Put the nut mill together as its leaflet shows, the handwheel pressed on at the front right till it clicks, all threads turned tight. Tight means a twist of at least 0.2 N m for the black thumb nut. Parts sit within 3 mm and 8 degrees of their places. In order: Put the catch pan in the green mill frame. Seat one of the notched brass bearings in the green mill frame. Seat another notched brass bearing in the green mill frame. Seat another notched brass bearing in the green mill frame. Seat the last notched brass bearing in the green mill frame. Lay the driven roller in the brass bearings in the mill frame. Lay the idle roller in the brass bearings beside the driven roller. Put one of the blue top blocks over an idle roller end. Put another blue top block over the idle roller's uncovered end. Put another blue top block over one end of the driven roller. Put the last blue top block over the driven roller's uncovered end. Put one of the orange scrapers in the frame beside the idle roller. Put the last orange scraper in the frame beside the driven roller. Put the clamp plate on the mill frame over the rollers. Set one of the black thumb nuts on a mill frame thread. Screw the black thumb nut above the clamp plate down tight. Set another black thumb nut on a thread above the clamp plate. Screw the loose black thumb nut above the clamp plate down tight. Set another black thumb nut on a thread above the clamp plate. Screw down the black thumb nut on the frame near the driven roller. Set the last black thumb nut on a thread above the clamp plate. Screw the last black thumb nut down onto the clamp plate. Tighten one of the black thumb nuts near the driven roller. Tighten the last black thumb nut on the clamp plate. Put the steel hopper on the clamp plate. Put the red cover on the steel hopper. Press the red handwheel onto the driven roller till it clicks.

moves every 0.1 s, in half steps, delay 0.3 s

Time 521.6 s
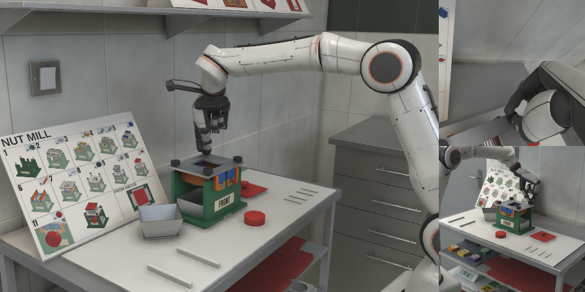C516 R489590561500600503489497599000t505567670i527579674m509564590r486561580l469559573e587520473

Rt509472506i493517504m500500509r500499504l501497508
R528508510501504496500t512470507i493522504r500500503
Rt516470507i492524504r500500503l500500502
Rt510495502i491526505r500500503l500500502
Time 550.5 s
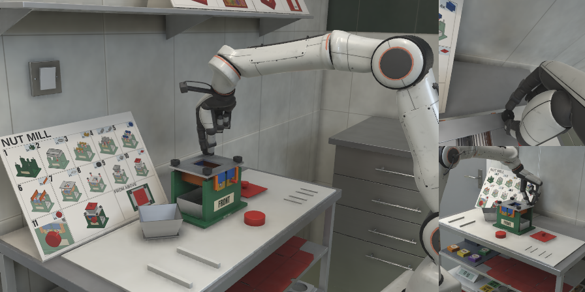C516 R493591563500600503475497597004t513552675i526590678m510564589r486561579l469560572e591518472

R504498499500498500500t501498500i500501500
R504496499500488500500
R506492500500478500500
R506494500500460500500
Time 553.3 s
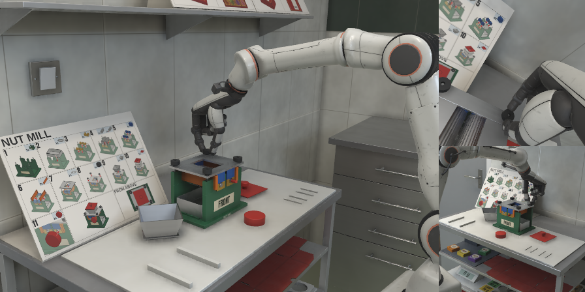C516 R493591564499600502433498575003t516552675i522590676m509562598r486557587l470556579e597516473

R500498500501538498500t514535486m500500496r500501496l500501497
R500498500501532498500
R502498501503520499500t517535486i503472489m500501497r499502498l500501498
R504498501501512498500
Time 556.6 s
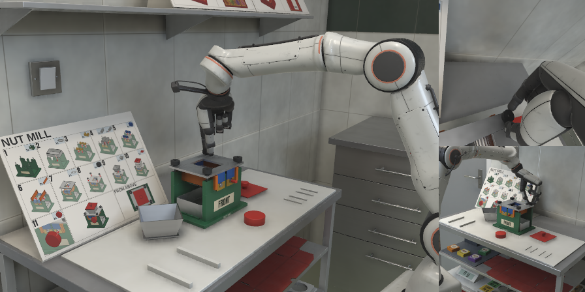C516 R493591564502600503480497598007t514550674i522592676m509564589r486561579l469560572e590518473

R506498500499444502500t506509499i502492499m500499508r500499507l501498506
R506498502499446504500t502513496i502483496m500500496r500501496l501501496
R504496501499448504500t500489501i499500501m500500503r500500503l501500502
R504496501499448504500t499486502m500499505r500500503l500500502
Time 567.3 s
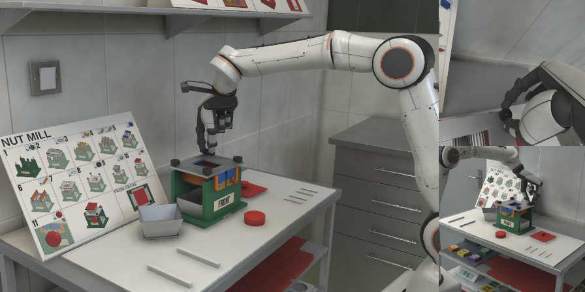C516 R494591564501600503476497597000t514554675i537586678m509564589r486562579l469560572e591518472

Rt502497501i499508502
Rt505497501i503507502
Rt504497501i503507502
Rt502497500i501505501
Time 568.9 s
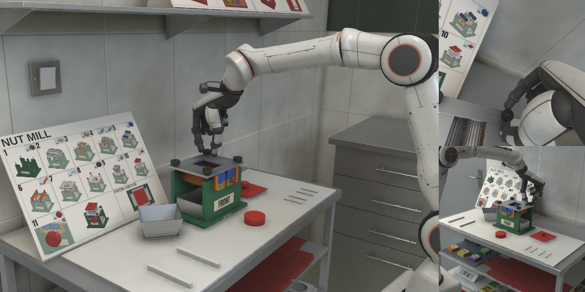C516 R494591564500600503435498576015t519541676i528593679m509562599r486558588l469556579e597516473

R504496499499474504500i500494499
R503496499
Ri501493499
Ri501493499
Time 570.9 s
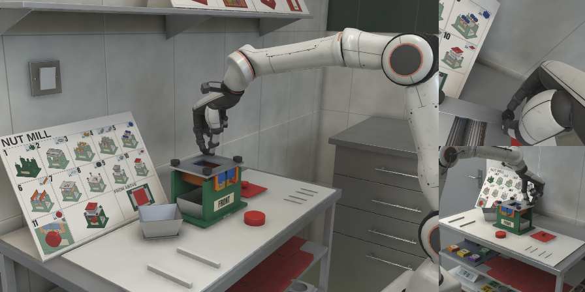C516 R493591563499600502448498586003t518552676i521591678m509562602r486557590l470556581e596516472

R504498499501518498500m500500496r500501496l501501497
R506498500501512498500t515536484m500500496r500501496l500501497
R504498499501510498500m500500496r499501496l500501497
R504498499500510500500m500500496r499501496l500501497
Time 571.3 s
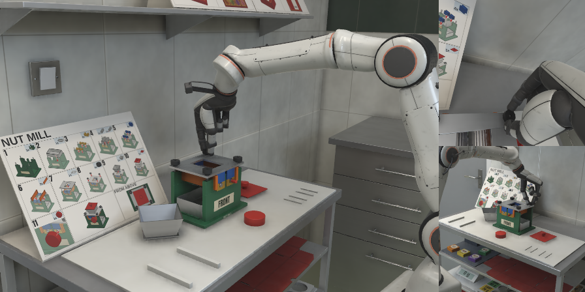C516 R493591563500600503467497594002t514553675i523590678m509562597r486557586l470557577e593517472

R504498499500512500500t516536484m500501496l500501497
R504498499500512500500
R504498499500512500500t517536484m500502498r500502498
R504498499498510499500
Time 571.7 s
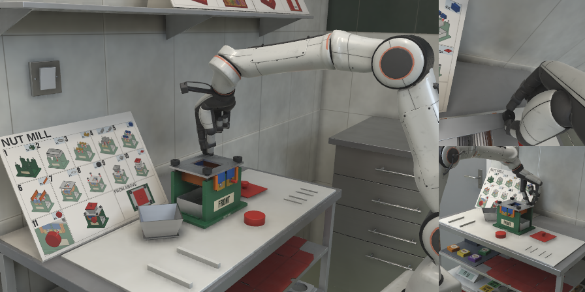C516 R493591563500600503473497596002t514553675i524590678m509562592r486558581l469559574e592518472

R504498499499510497500t519536484m500501499r500502499
R504498499501512498500
R504498499500512500500
R506498500500512500500t521537484r499501499
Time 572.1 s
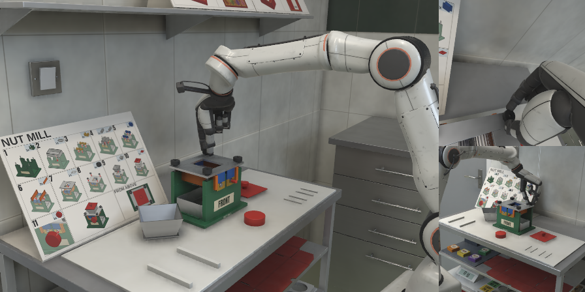C516 R492591563501600503479497598003t513553675i524590678m509564590r486560580l469559572e590518473

R506498500498514499500
R504498499498514499500
R506498500500512500500t523537483
R506498500500510500500
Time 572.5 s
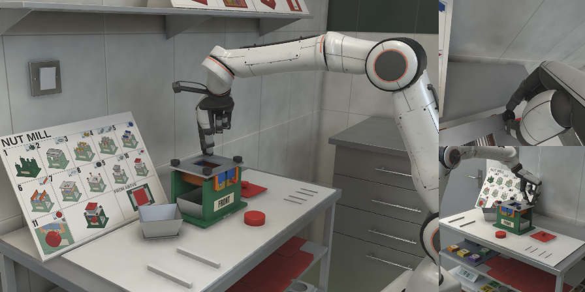C516 R492591563501600503486497599003t513553675i525590678m509564589r485561579l469559572e588519473

Rt525538483i503465485
hold
hold
Rt507533486i506468487
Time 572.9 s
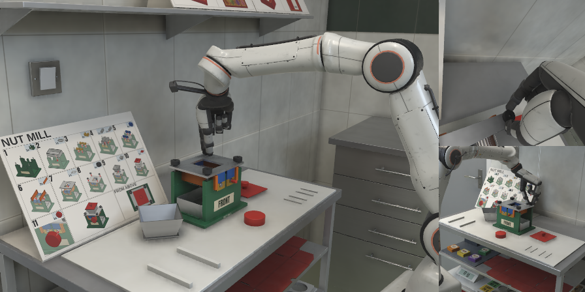C516 R492591563501600503491497600003t512553675i523590678m509564589r485561579l469559572e587520473

Rt501515495i503485496
Rt499500500i500501500
Rt500498500
Rt501498500i499501500
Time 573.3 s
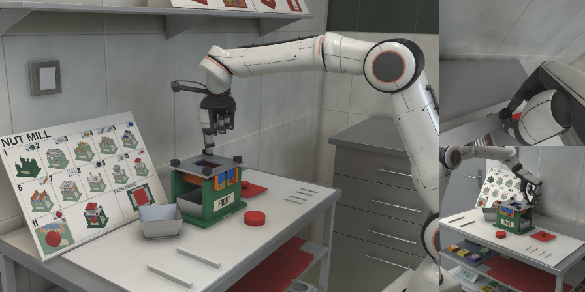C516 R494591564502600503492497600003t517553675i522589677m509564589r485561579l469559572e587520473

Rt502498500i500501500
Rt503496500i500503500
Rt503496500i500503499
Ri500503499
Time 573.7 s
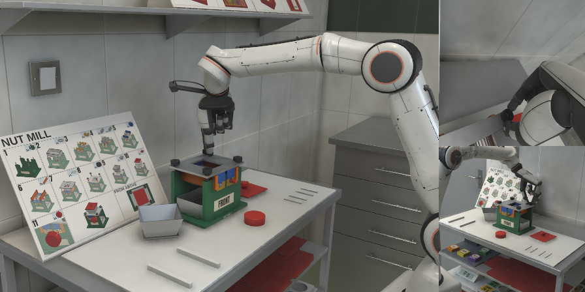C516 R493591563502600503493497600007t515549676i521592678m509564589r485561579l469559572e587520473

Rt501497500i500501500r501500500l499500500
Ri500498500
R503498499i500496500
Ri500495500
R503496499500494500500t500500501i500496500
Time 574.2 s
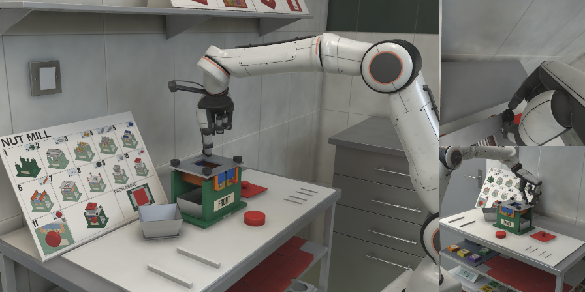C516 R493591563502600503492497600013t518545675i521594677m509564589r486561579l468559572e587520473

R504494499500484500500t499501500i500496500r499500500l501500500
R506494500500466500500i500495500
R506496500500448500500
R505496498499440502500t500501500i501494499
R505496498499440502500
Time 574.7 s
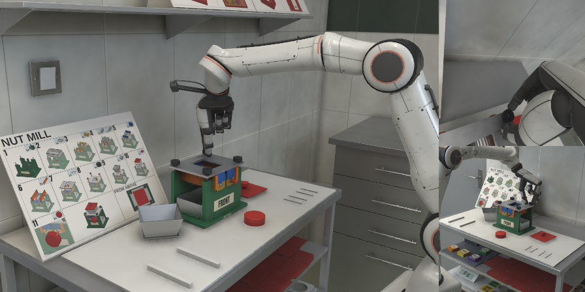C516 R493591563502600503484498599012t518545676i521593678m509564589r486560579l468559572e590518473

R505496498501440503500i501493498
R504498499501444504500
R504496499499448504500i501493498
R504496499499448502500i501493498
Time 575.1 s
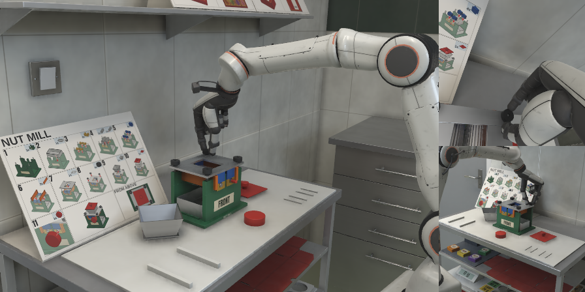C516 R493591563502600503444498582010t517546676i521592678m509564589r486560579l468559572e596516472

R503498497499448502500i501492498
R503498497497448503500
R503498497497454503500
R503498497497464503500i501491497
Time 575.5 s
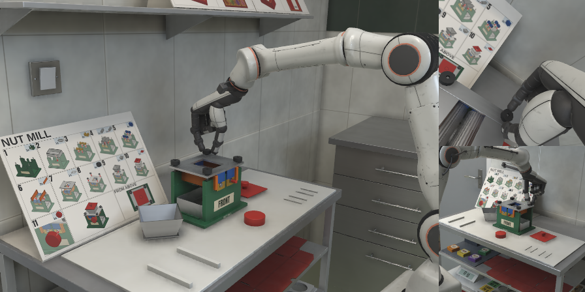C516 R494590564500600504416498554010t517546676i521592678m509564589r486560579l468559572e598517476

R503498497497480501500i501491497
R503498497497492501500
Ri501492498
hold
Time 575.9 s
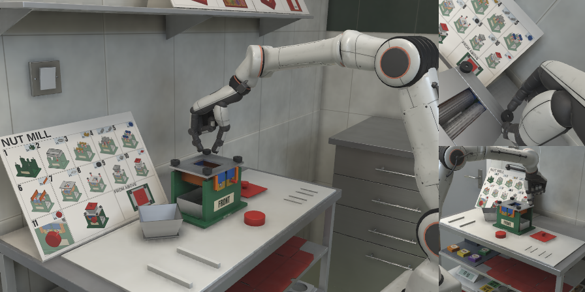C516 R494590564498600503404497527009t517546676i522590677m509564589r486560579l468559572e596519480

R504498499
R504482499
R504464499
R504466499
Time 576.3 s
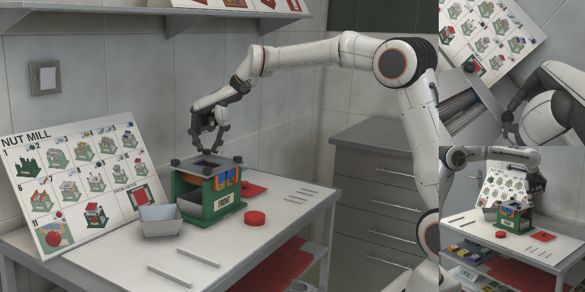C516 R493590564497600502403497525009t517546676i522590677m509564589r486560579l468559572e596519481

Rt502494501i499505502m500499507r500500504l500500504
R503500499t503494501i499508503m500499506r501498505l501497507
Rm500498511r501497510l501496506
Rt502498500i499504500m500499507l501497505
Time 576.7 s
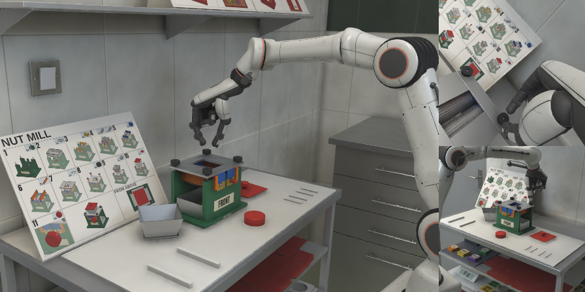C516 R494585564497600502403497525006t517546676i523584675m509564589r486560579l468559572e596519481

Rt501495501i500508501m500499508r499498504l501500502
Rt500479503i500521503m499501527r499500502l501500502
Rt500461502i503540502m497525560r499500502l501500502
Rt501457500i508544499m496565571r500500503l501500502
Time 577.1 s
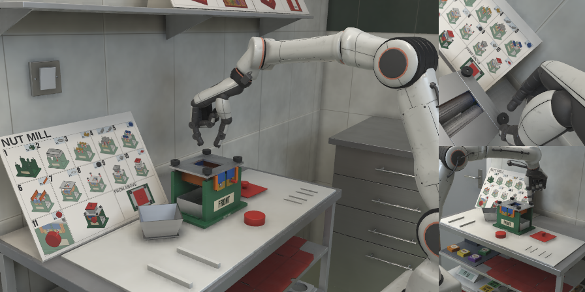C516 R494585564497600502403497525015t520541677i522592678m509561600r487557589l469555580e596519481

Rt501463496i510533496m497575549r500500503l501500503
Ri509517496m503555517
Rm504532501l500500502
Rm503516499
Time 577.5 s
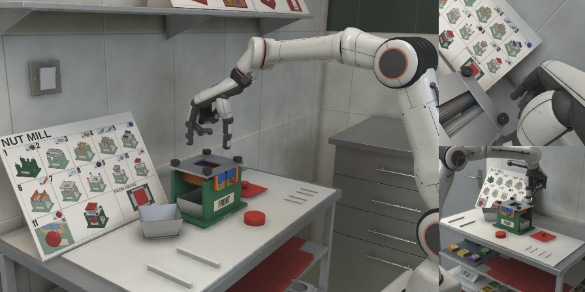C516 R494585564498600502403497525099t521499679i527638680m506601672r486557592l470555582e596519481

hold
hold
Rm500501500
hold
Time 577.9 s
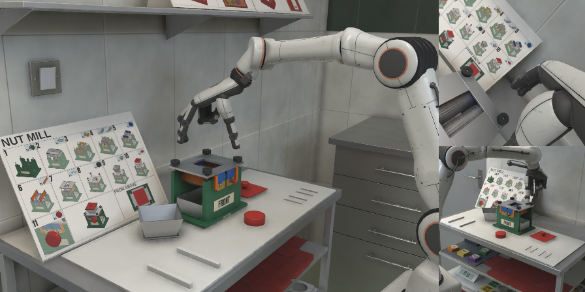C516 R494585564498600502403497525136t521484675i534648677m509648678r486557594l470555584e596519481

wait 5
R492488480500496500500t500509501i500491501m500495500
R483478458500492500500i500490501m500489500
R469474432500488500500t500508501i500492501m500488500
R459476408500484500500t500506500i500494500m500495500
R451478395500482500500t500502500i500498500
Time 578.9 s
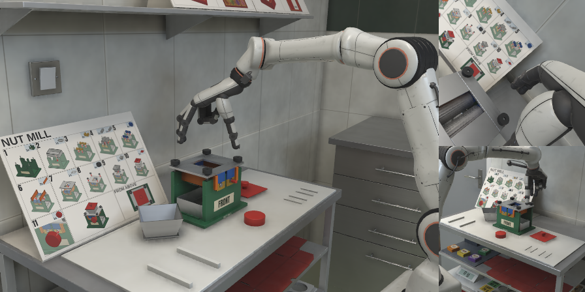C516 R492584561497600502403497523134t521489676i533643677m509647678r486557594l470555584e596518479

R452480393498482499500t500510502i500494501m500496501r500500499l501500499
R453486394498480499500t500502500i500499500m500497500r500500501l501500500
R452492393497480501500t500507501i500496501m500497500r500500499
R453504394497480501500t500513501i500493501m500495500r500501496l500501497
